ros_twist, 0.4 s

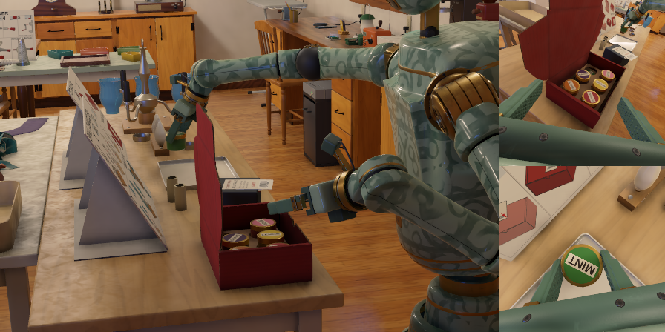R 661 -602 98, 46 -23 -86, -43 -90 1, 54. L 391 294 184, 55 -75 -36, -81 -59 -1, 110. Base. Camera 513 1667 630, -2 -96 -27, -100 3 -3

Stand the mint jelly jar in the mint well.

right_twist: {linear: {x: -0.057, y: 0.199, z: 0.114}, angular: {x: 0.00, y: 0.00, z: 0.18}}
right_gripper: {position: 0.044}
left_twist: {linear: {x: 0.000, y: 0.000, z: 0.000}, angular: {x: 0.00, y: 0.00, z: 0.00}}
left_gripper: {position: 0.110}
cmd_vel: {linear: {x: 0.000, y: 0.000}, angular: {z: 0.000}}
